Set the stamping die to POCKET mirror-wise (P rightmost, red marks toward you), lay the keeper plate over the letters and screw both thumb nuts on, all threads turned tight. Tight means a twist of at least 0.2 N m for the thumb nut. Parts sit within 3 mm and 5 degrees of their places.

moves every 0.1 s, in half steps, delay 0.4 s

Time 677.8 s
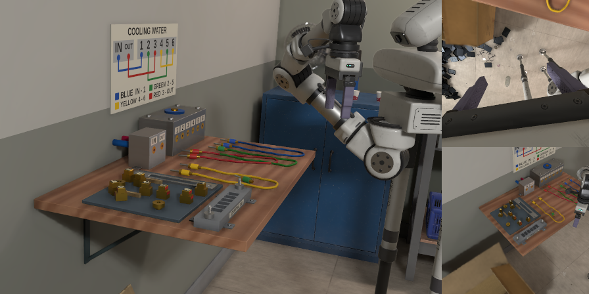C515 R567559557499600499490501599110e549545635

hold
R500496500
R500488500e500488500
R500474500e500474500
R500462500e500462500
R500452500e500456498
R500446500e502452496
R500452500e502454498
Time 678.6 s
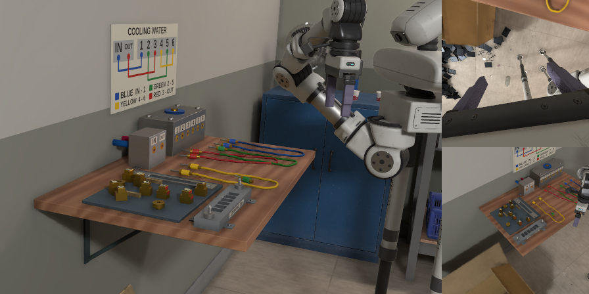C515 R567557557499600499490500599110e549544635

R500458500e500458500
R500460500e500458500
R500458500e500458500
R500458500e500458500
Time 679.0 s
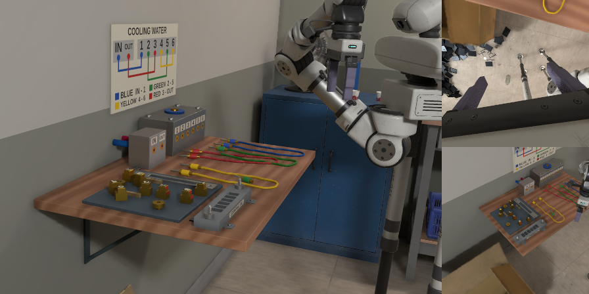C515 R567547557499600499490500599110e550536635

R500458500e500458500
R500460500e500458500
R500460500e500458500
R500460500e498458500
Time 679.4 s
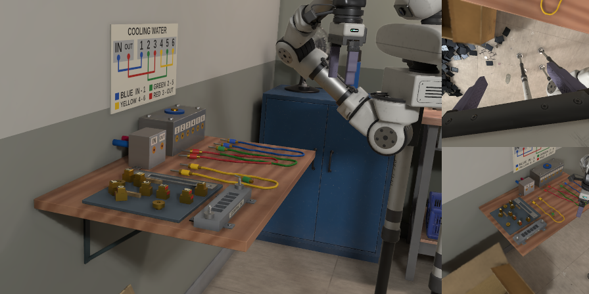C515 R567539557499600499490500599110e550527635

R500456500e500456500
R500456500e500456500
R500456500e500456500
R500458500e500458500
